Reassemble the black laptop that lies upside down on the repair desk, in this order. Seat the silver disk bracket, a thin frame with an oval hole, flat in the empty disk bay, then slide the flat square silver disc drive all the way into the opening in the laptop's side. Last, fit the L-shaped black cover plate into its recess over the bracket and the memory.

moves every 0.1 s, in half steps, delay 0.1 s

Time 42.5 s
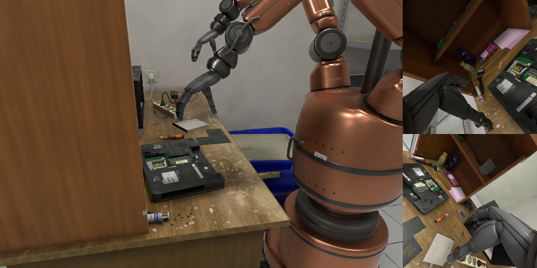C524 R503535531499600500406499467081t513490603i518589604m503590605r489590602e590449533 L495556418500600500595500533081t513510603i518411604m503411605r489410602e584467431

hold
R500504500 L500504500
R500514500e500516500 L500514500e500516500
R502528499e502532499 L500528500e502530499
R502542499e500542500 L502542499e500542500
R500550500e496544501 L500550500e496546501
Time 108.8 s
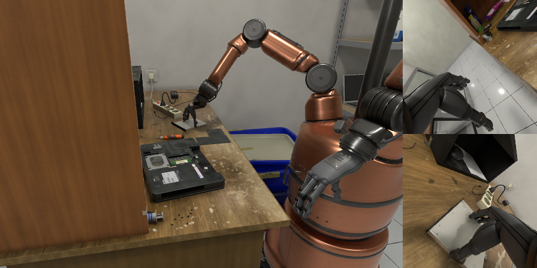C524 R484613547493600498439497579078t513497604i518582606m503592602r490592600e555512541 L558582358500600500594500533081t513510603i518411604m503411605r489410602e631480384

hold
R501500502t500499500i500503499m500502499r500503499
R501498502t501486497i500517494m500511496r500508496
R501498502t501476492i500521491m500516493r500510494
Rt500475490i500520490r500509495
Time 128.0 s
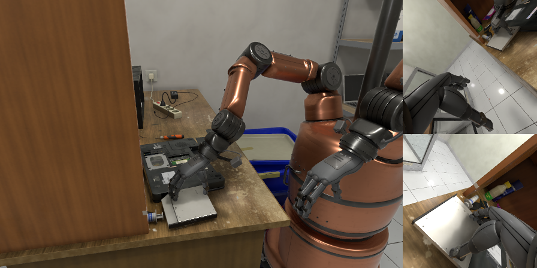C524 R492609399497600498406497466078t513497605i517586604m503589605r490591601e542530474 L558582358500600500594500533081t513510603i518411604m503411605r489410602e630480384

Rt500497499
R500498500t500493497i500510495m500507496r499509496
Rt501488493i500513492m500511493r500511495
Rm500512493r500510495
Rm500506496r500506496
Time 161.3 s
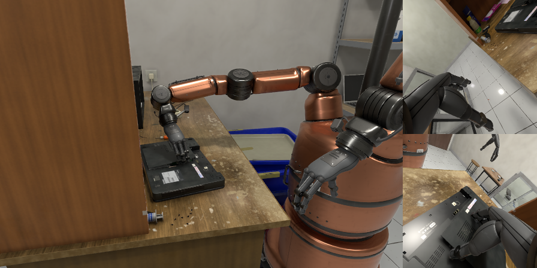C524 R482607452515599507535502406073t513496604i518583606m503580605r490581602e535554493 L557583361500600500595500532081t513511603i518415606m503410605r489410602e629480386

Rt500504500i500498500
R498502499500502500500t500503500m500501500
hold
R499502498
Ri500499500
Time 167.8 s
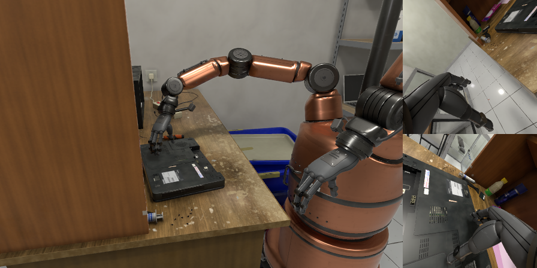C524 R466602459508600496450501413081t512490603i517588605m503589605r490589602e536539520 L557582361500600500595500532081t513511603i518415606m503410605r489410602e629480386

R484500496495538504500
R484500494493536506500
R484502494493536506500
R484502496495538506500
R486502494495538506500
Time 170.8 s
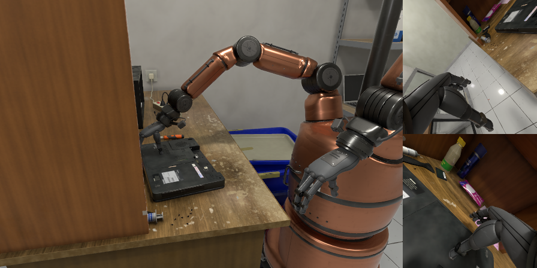C524 R452606454491599487406488468080t512496605i517588605m503589605r490589602e538525498 L557582361500600500595500532081t513511603i518415606m503410605r489410602e629480386

R496508501t500508501
Rt501505501
Rt500504500
Rt500503500
Rt500501500
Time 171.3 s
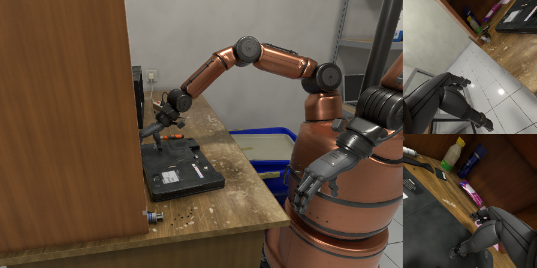C524 R451606454491599487406487468079t512497605i517588605m503589605r490589602e538525498 L557582361500600500595500532081t513511603i518415606m503410605r489410602e629480386

R500512500t501500500
R498514501t501499500
R498518501t501499500
R499520502t501498500
R501522502
R503524503t501498500
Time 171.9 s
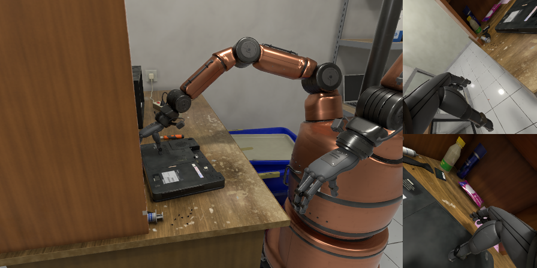C524 R451606454491599487406487468081t512494604i517588605m503589605r490589602e538526498 L557582361500600500595500532081t513511603i518415606m503410605r489410602e629480386

hold
R503520503t502498500
Rt502497499
hold
R503518503t502497499
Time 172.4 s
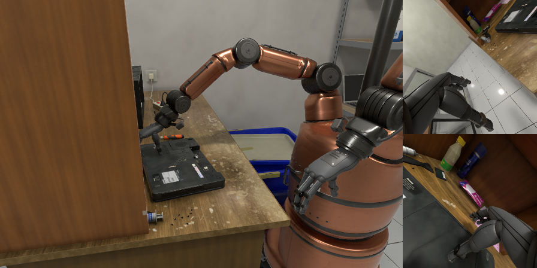C524 R450607454491599487406487468081t512492604i517588605m503589605r490589602e538527498 L557582361500600500595500532081t513511603i518415606m503410605r489410602e629480386

R503508503
R505494503t501496499i500501500m500501500r500501500
R508466506t501495499
R517438510502500499500t500493497i500504498m500505498r500505498
R541432519509500495500i500504498m500504498
R563442530514500492500t499498498i500505497m500504497r500505498
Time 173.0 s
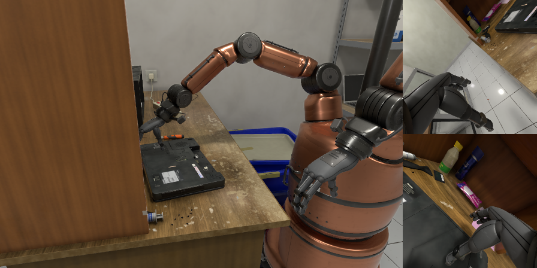C524 R452600455492599488406488468081t514488603i517588604m503590605r490590602e540520500 L557582361500600500595500532081t513511603i518415606m503410605r489410602e629480386

R568452534514500490500t499497498i500508496m500504498r500505498e542422517
R561460530512500490500t499500500i500506497m500502499r500502499e537440520
R544472523508500493500t500497498i500507496m500504498r500503498
R529484513507500494500
R514490504i501505497
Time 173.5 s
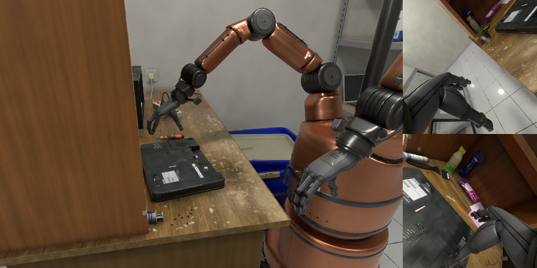C524 R468588463499600499406498467081t513485601i517592603m503596602r489596599e550502503 L557582361500600500595500532081t513511603i518415606m503410605r489410602e629480386

Ri501504497
hold
Ri500503497
Ri500503497
Ri500503497
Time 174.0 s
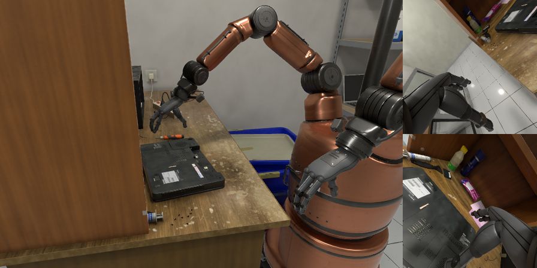C524 R470587464500600500406500467081t513482599i518594602m503598601r489598598e551501503 L557582361500600500595500532081t513511603i518415606m503410605r489410602e629480386

Ri500503497
R500500500i500503497
Ri500503497
Ri500503497
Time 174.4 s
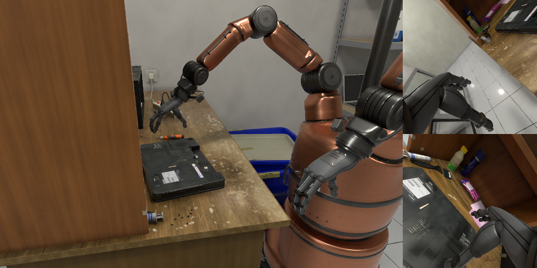C524 R470587464500600500406500467081t513482599i517594602m503598601r489598598e551501503 L557582361500600500595500532081t513511603i518415606m503410605r489410602e629480386

Ri500503497
Ri500503497
Ri500503497
hold
hold
Ri501503497
Ri501503497
Ri501503497
Ri500503497
Ri500503497
Ri500503497
Ri500503497
Ri500503497
Ri500503497
Ri500503497
Ri500503497
Ri500503497
Ri500503497
hold
Ri501503497
Ri501503497
Ri501503497
Ri500503497
Ri500503497
Ri500503497
Ri500503497
Ri500503497
Ri500503497
Ri500503497
Ri500503497
Ri500503497
hold
hold
Ri501503497
Ri501503497
hold
Ri500503497
Ri500503497
Ri500503497
Ri500503497
Ri500503497
Ri500503497
Ri500503497
Ri500503497
Ri500503497
hold
hold
Ri501503497
Ri501503497
hold
Ri500503497
Ri500503497
Ri500503497
Ri500503497
Ri500503497
Ri500503497
Ri500503497
Ri500503497
Ri500503497
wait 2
Ri501503497
Ri501503497
Ri500503497
Ri500503497
Ri500503497
Ri500503497
Ri500503497
Ri500503497
hold
Ri501503497
Ri501503497
Ri500503497
Ri500503497
Ri500503497
Ri500503497
Ri500503497
Ri500503497
hold
Ri501503497
Ri501503497
Ri500503497
Ri500503497
Ri500503497
Ri500503497
Ri500503497
Ri500503497
hold
Ri501503497
Ri501503497
Ri500503497
Ri500503497
Ri500503497
Ri500503497
Ri500503497
Ri500503497
hold
Ri501503497
Ri501503497
Ri500503497
Ri500503497
Ri500503497
Ri500503497
Ri500503497
Ri500503497
hold
Ri501503497
Ri501503497
Ri500503497
Ri500503497
Ri500503497
Ri500503497
Ri500503497
Ri500503497
hold
Ri501503497
Ri501503497
Ri500503497
Ri500503497
Ri500503497
Ri500503497
Ri500503497
Ri500503497
hold
Ri501503497
Ri501503497
Ri500503497
Ri500503497
Ri500503497
Ri500503497
Ri500503497
Ri500503497
hold
Ri501503497
Ri501503497
Ri500503497
Ri500503497
Ri500503497
Ri500503497
Ri500503497
Ri500503497
hold
Ri501503497
Ri501503497
done
